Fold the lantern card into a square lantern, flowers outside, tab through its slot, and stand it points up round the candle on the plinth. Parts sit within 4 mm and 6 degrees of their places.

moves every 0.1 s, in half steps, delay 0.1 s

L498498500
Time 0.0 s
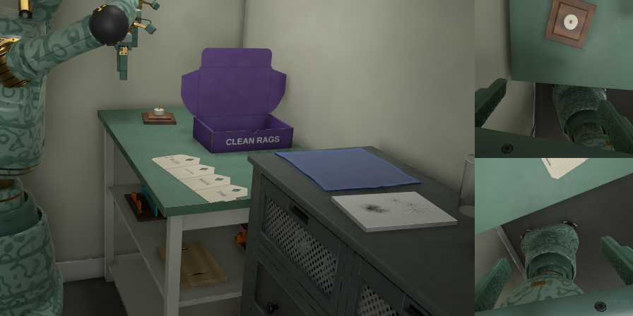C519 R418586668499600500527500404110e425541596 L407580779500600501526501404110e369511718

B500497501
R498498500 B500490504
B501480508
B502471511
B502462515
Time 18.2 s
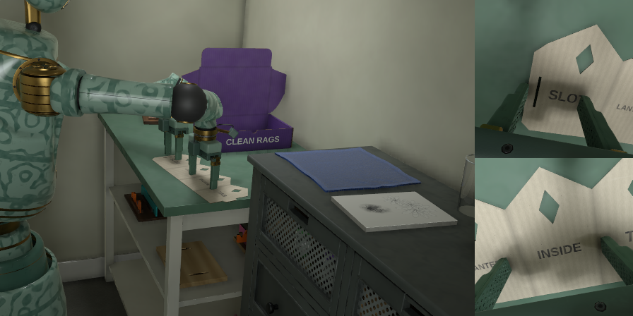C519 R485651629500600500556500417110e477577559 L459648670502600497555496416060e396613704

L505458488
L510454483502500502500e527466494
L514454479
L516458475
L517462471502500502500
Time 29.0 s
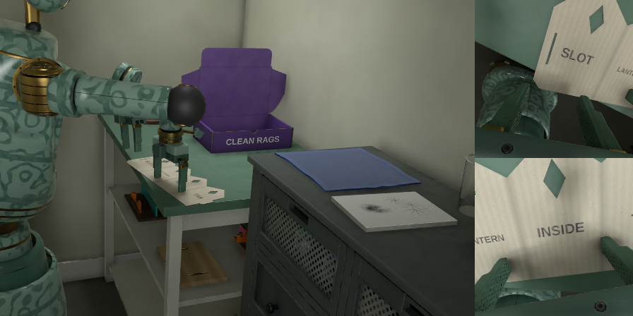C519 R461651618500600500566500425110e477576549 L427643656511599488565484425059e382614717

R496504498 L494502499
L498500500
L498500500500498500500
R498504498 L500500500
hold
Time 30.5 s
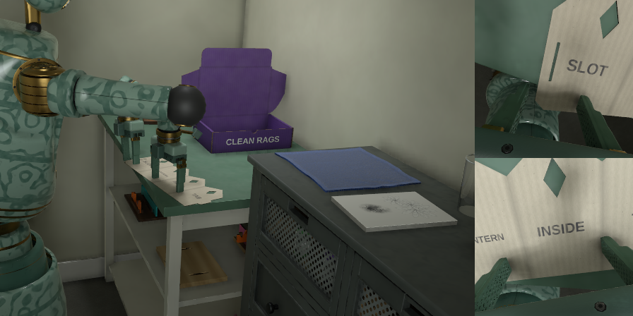C519 R461651618500600500567500425110e477576549 L429653656509599488557485419059e378622714

L500500500
L500500500
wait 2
L503498494
L503498488498500498500
L503498486
L505496490
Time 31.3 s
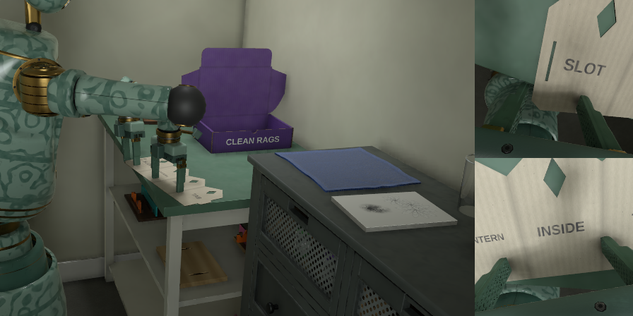C519 R461651618500600500567500425110e477576549 L429653655510599487557484420059e379623713

L505490494502500502500
L502484496
L503476494502502502500
L505468490504502502500e530472501
L507462487504500502500e538464497
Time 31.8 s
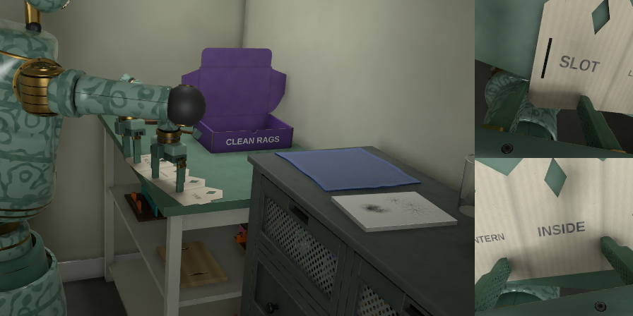C519 R461651618500600500566500425110e477576549 L430649654508599489557487419060e384617713

L509460485506500503500e541458496
L512460481506500505500e545454492
L514462477504500504500e547452488
L518464474504500504500e547448486
L526466474504502502500e546442484
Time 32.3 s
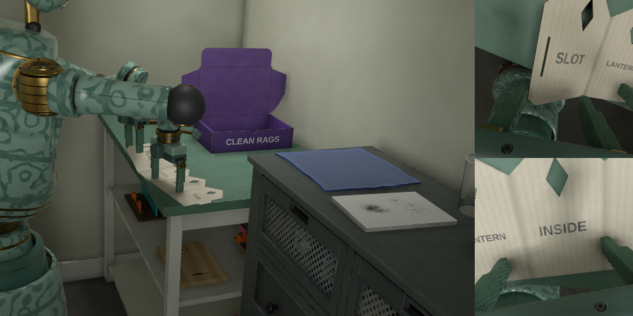C519 R461651618500600500567500425110e477576549 L433638650504600494558493419059e396604711

L534470479504502502500e540450477
L540474483504500502500e534464473
L545478488504500502500e531474471
L547482494504500502460e527480472
L540486500502500502460e518486479
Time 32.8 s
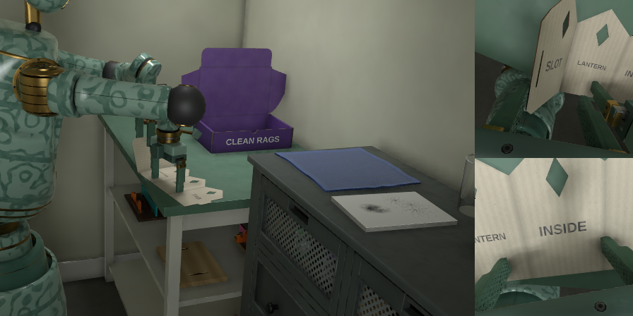C519 R461651618500600500567500425110e477576549 L443631646501600499558499418059e406594705

L532486503500500500460e511490487
L518490504500500498486
hold
hold
L500500500
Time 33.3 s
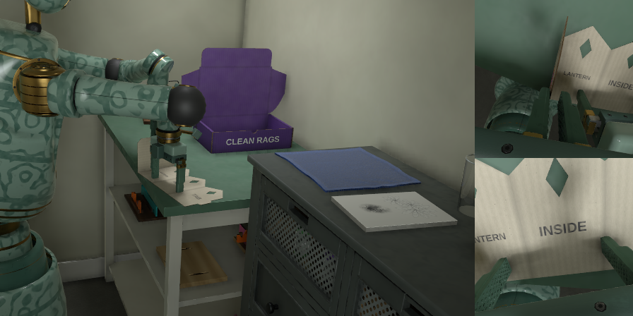C519 R461651618500600500567500425110e477576549 L449629646501600500558499418012e407593703

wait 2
L504500502
L506502505500500500495
hold
L502500500500500500497
hold
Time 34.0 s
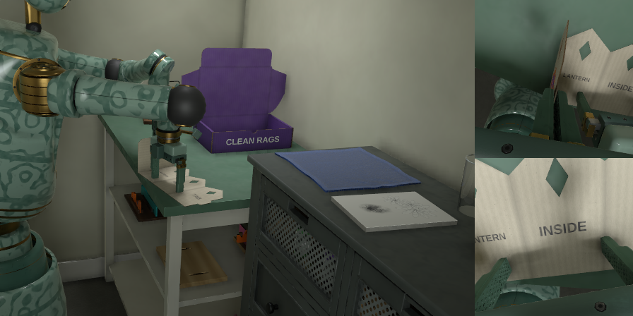C519 R461651618500600500567500425110e477576549 L449629647501600500558499419001e407593703

R500506498 L500498500
R501494494500506500500 L502494502500504496500
R503476488500512500493 L504490504499510490500
R504446482500522500500 L506484505498516482500
R504422474500534500491 L507480507498522476500
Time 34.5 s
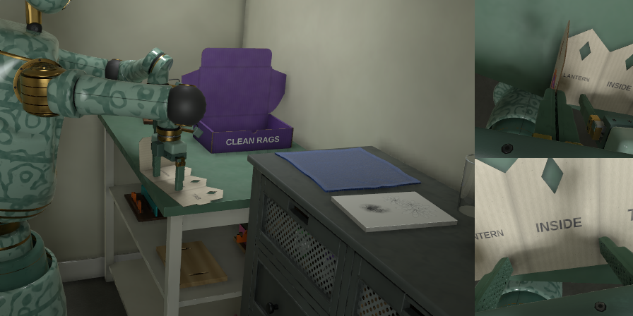C519 R462646615500600500559500419103e477573546 L451627647508600499552495415000e406594705

R505414468500540500500 L509480509497526470500e477540512
R505416466502542500494 L511480509497528468500e471554508
R505420466500544500500 L511482507497526468500e470558503
R503426464500544502494 L512484505495526467500e468562499
R503434464500544502500 L512488505495526465500
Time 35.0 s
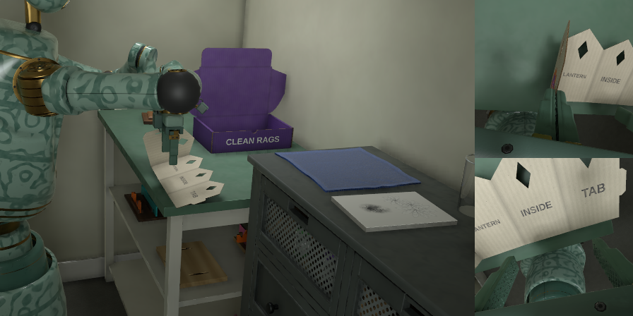C519 R463624606499600501524501403085e473564533 L454622649535593490525480405000e399608706

R505440466500544502494 L510490503495526465500
R503446466500544500500 L510490503495524467500
R503450466500546502494 L510492503495524465500
R503454466500546502500 L508494501495524465500
R503458466498544502494 L508494501495522465500
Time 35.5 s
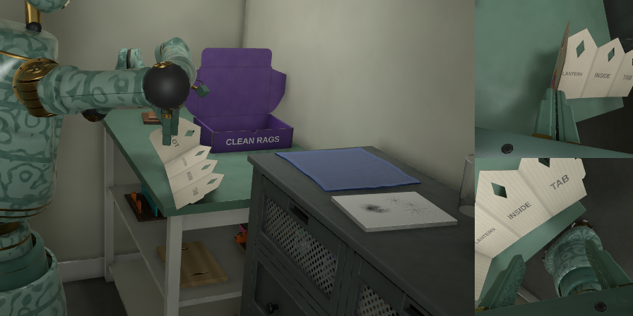C519 R464609597499600502481502402073e468559523 L456620650558577474495472404000e387626702

R501462466498544502500 L508492501495522465500
R501464466500546502494 L506492501495522465500e446550479
R501468466500546502500 L504492500495522465500e446544479
R499468466500546502493 L502490500495520463500
R499468468498546502500 L502488500495520463500
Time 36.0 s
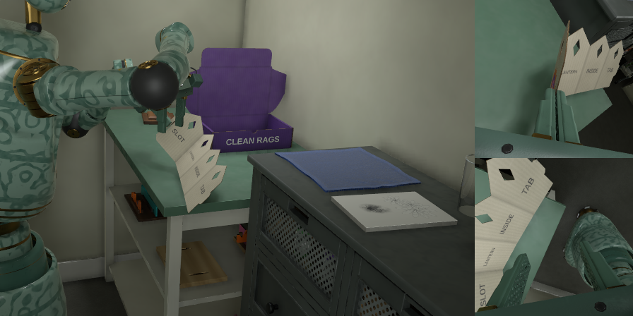C519 R465600588498600503442501419054e463558514 L458618650572554457466473410000e372639696

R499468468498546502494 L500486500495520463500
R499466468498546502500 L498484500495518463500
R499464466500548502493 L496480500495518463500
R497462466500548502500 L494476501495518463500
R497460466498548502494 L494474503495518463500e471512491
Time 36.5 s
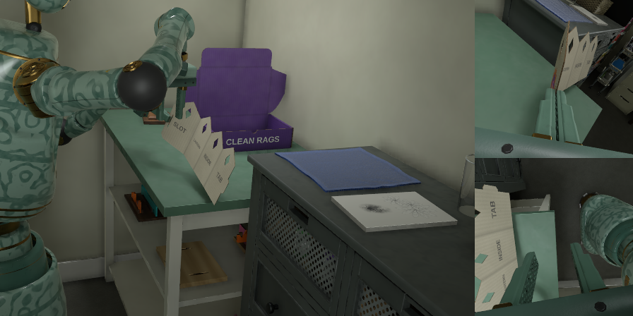C519 R465590579497600503412499452041e458557508 L458613650577527442444485419000e361644694

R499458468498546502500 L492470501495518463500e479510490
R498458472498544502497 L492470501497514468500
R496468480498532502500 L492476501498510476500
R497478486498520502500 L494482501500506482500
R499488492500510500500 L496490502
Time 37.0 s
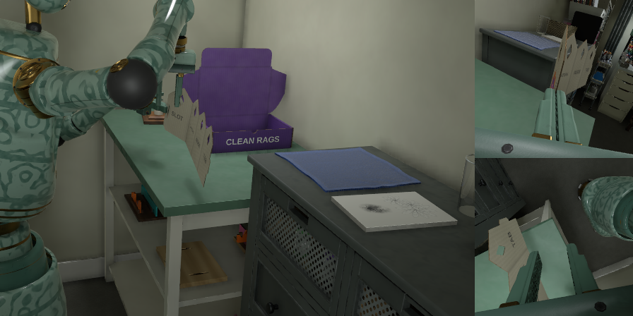C519 R464581572496600503401497484032e455556505 L456606650573506432432499427001e357645693

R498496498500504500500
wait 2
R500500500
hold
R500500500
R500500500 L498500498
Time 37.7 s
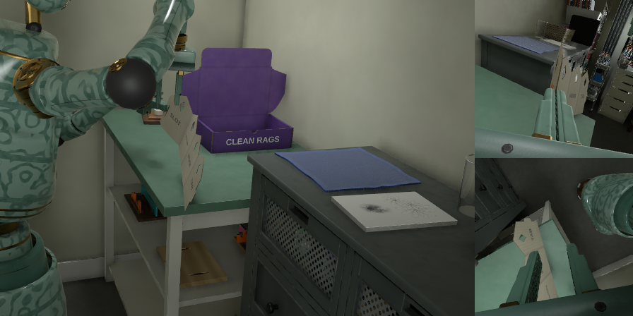C519 R465580572496600503401496486032e455556505 L456606650573505432432500427000e357645693

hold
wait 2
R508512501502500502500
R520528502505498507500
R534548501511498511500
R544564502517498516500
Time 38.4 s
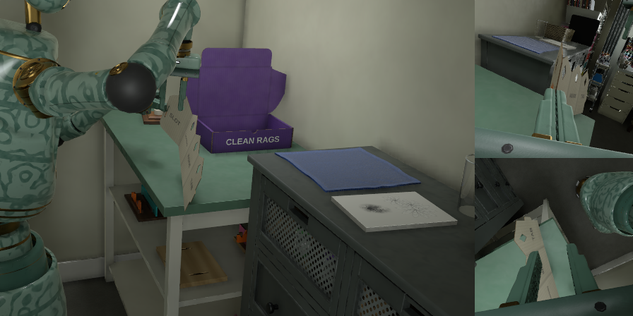C519 R469586572491599507401492485032e455559503 L455606650573505432432500427000e357646693

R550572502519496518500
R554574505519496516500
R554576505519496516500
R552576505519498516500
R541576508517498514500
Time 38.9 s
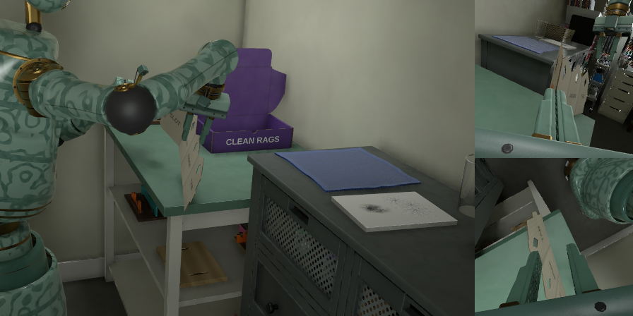C519 R483607574474594523404479480032e456568502 L456606650573505432432500427000e357646693

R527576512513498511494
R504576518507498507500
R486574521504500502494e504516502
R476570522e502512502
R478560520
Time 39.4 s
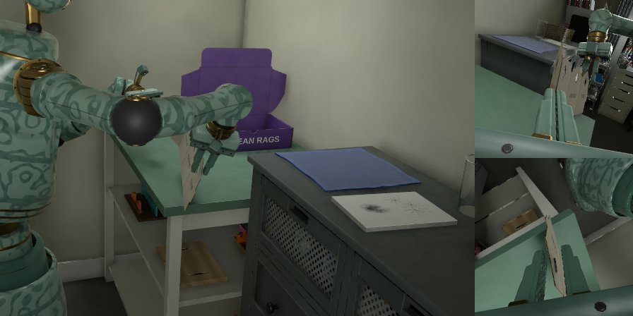C519 R484627579468590529406474477020e458574504 L456606650573505432432500427000e357646693

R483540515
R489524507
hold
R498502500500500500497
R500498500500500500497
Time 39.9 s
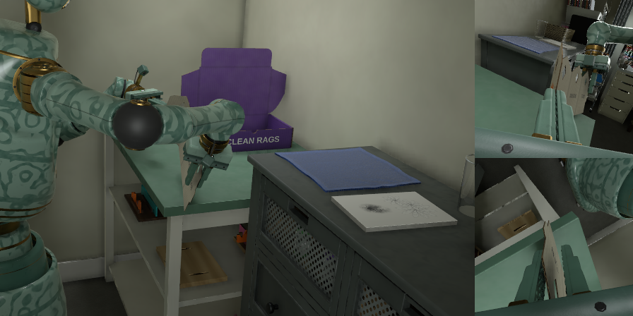C519 R482634581468590529406474477017e458575505 L456606650573505432432500427000e356645693

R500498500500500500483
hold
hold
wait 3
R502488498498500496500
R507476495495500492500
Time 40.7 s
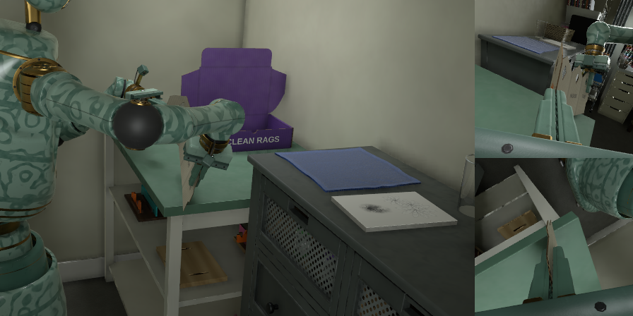C519 R482634581468590529406474477001e458575505 L456606650573505432432500427000e356645692

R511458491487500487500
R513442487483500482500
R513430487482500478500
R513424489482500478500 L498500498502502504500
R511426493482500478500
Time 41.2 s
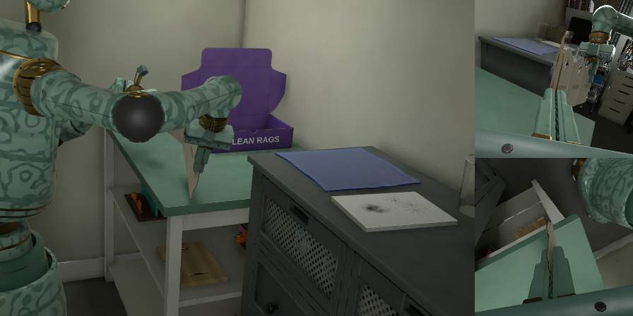C519 R485619578482597515403485480002e459569506 L456606650573503432432500427001e356646692

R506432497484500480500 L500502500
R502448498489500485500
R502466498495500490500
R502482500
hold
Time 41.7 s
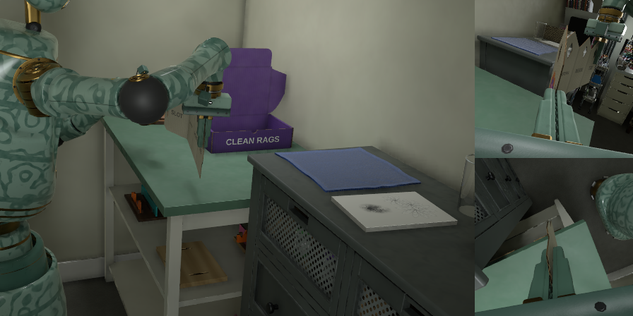C519 R486606577496600502402496481001e461563509 L456606650573504432432499427001e356645692

hold
hold
L498502500502500500512
hold
hold
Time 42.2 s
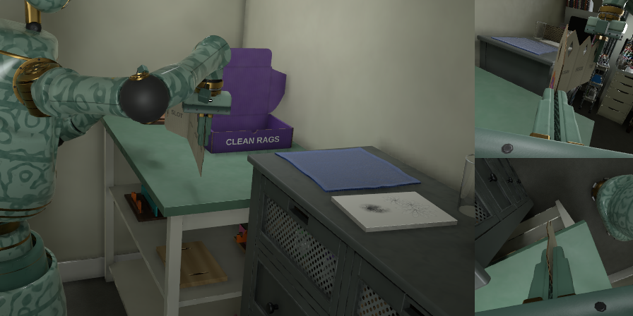C519 R486605577496600503402497480001e461563509 L456606650573504432432500427013e356646692

hold
R498500500500500500500 L500498498502500502500
L502500498502500504500
L502502498502500504500
hold
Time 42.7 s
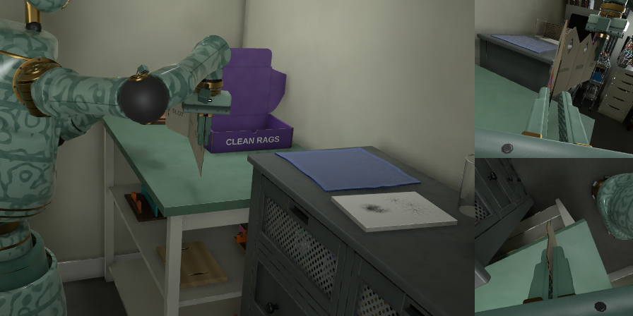C519 R486606577496600503402497480001e460563509 L456606650573506432432499427013e357645693

hold
L498498502500500500488
hold
hold
hold
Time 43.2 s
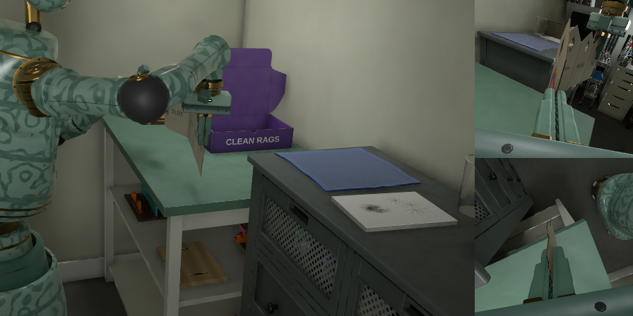C519 R486606577496600503402496480001e460563509 L456607650573507432432499427001e357645694

L500498498500500500500
hold
hold
R494498499500506500500
R488498497500514500500 L500498498
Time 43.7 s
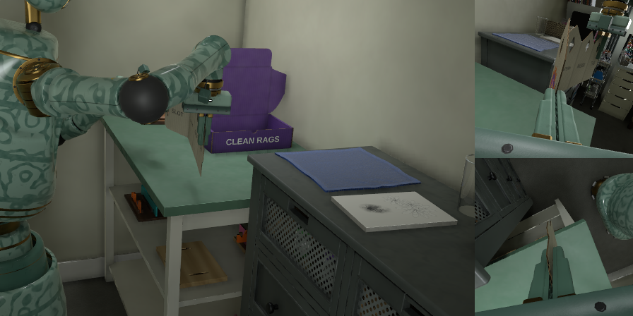C519 R486605577495600503402496482001e460563509 L456606650573507432432500427000e357645694

R480496496500522500500 L502498496500498500500
R474496498500530500500 L505496494
R466494499498540500500 L507496495498498500500
R460492500498546500500e491498487 L507496495498496500500
R460494502498548500500e493498491 L507496495500496500500
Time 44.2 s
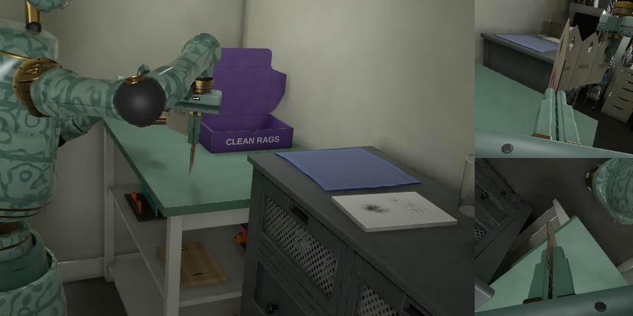C519 R478604576496600503401495513001e458564506 L458606649575507434434500425001e358645692

R461494507498548502500e497500494 L507496495500496502500
R461494511498550502500 L508496495500496502500
R463492513498550500500 L509494493
R465492515498548500500 L509496493500498500500
R466492517498548500500 L508496495500496502500
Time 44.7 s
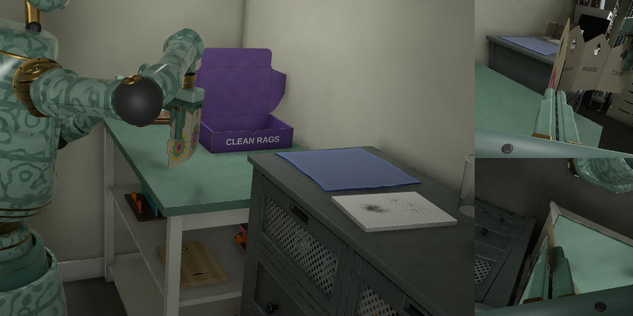C519 R468603578495600503417494556001e459564506 L460605648578507437437501422001e361646689

R468492521498550502500 L508496495500494502500
R472492524498550500500 L508496495
R474492526498548500500 L508496495500496502500
R477492528498548500500 L508496495500496502500
R479492530498550500500e518488526 L508496495500494502500
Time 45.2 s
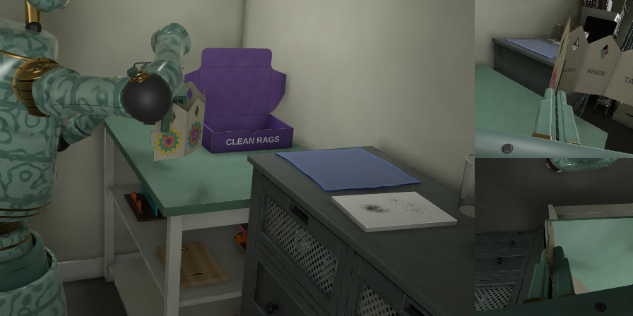C519 R460601585494600503451494587001e463563512 L463604647581507441441501419000e363646686

R481494530498550500500 L510498495500494502500
R485492533498548500500 L510496495500496502500
R489492533498548500500 L508494495500496502500
R491492535498550500500 L508496495500494502500
R493492536498550500500 L510496495500494502500
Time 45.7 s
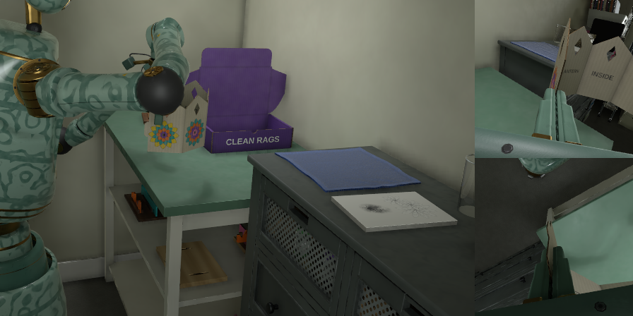C519 R456599594494600504495496600001e468561521 L466603645584507446445501416000e366647682

R497494536498548500500 L510496495500494502500
R501494534498548500500 L508496495
R503492534498550500500 L509496493500496500500
R505492535498548500500 L511496493500494500500e508500475
R507494535498548500500 L511496493500494502500e510500473
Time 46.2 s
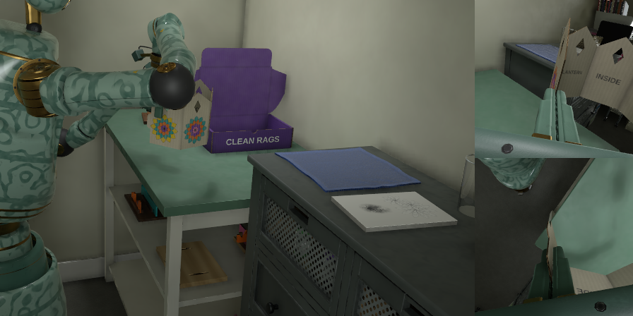C519 R456597603494600504539499592001e472561532 L469602644586506450450501414000e369647677

R509494535500550500500 L510496495500494502500
R513494535498550500500 L510496495500494502500
R515492533498548500500 L510494495500494500500
R517494532498548500500 L509494493500494500500
R519494530500548500500 L509494493502494500500
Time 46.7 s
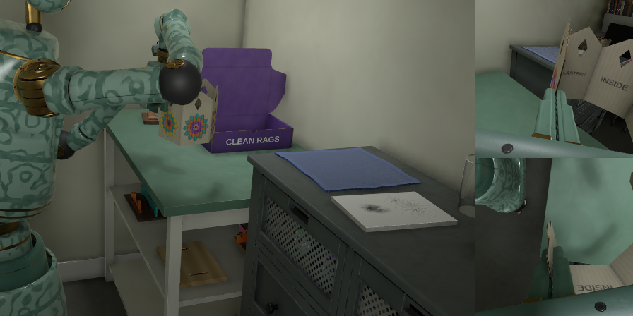C519 R460595613494600504576502565001e475561541 L472600642589506455455501411000e371647671

R522494528500548502500 L510496495500494500500
R524494526498550502500 L510496495500494500500
R522494526498548502500 L510496495500494500500
R524494524500548500500 L508494495500494500500
R526494522500548500500 L508494495500494500500
